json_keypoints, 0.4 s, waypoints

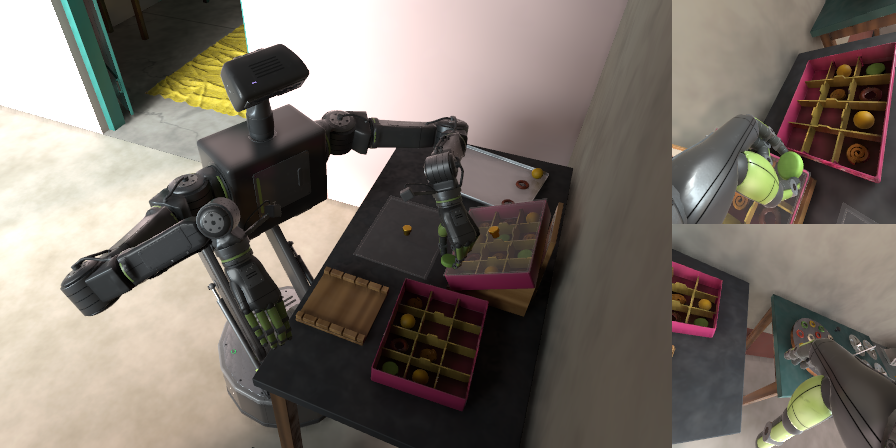R 424 -250 236, 0 0 -100, 100 0 0, 96, tips 15 -12 123, 21 106 124, 4 106 125, -13 107 122, -28 104 102. L 482 218 133, 0 -1 -100, -98 21 0, 19, tips 15 -23 124, 15 -70 125, 6 -44 67, -10 -42 59, -21 -40 54. Base. Camera 985 -504 1053, -58 44 -69, 61 79 -2
{"right": {"points": [424.7, -250.3, 356.3, 366.2, -250.2, 236.6, 482.2, -250.3, 236.1], "thumb": [14.9, -12.0, 123.1], "index": [21.1, 105.7, 124.2], "middle": [3.9, 106.3, 125.3], "ring": [-12.5, 106.7, 121.6], "little": [-28.1, 104.4, 102.2]}, "left": {"points": [481.5, 219.4, 253.1, 462.6, 222.2, 133.1, 500.8, 214.0, 133.2], "thumb": [14.9, -23.1, 124.5], "index": [15.1, -70.0, 125.3], "middle": [6.2, -44.3, 66.6], "ring": [-9.7, -41.6, 59.4], "little": [-21.4, -40.3, 54.2]}, "base": [0.0, 0.0, 0.000]}

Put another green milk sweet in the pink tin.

{"right": {"points": [424.4, -251.4, 357.2, 366.1, -251.2, 237.4, 482.1, -251.3, 237.0]}, "left": {"points": [554.5, 115.5, 215.7, 543.2, 117.3, 95.7, 566.3, 111.4, 95.8], "thumb": [15.1, -28.9, 123.6], "index": [15.5, -64.3, 124.3], "middle": [6.2, -44.4, 66.6], "ring": [-9.8, -41.8, 59.2], "little": [-21.1, -40.3, 54.1]}, "base": [0.0, -0.1, 0.000]}
